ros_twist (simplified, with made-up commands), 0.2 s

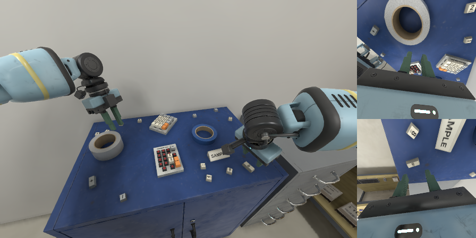R 438 -288 61, 17 -35 -92, 93 36 4, 44. L 595 184 114, -20 -21 -96, 86 -51 -7, 25. Base. Camera 194 -9 435, 78 -8 -62, -11 -99 0

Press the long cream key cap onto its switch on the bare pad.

right_twist: {linear: {x: -0.011, y: -0.020, z: -0.065}, angular: {x: -0.10, y: 0.05, z: 0.24}}
right_gripper: {position: 0.044}
left_twist: {linear: {x: 0.134, y: 0.248, z: -0.028}, angular: {x: 0.00, y: -0.17, z: 1.19}}
left_gripper: {position: 0.025}
cmd_vel: {linear: {x: 0.000, y: 0.000}, angular: {z: 0.00}}
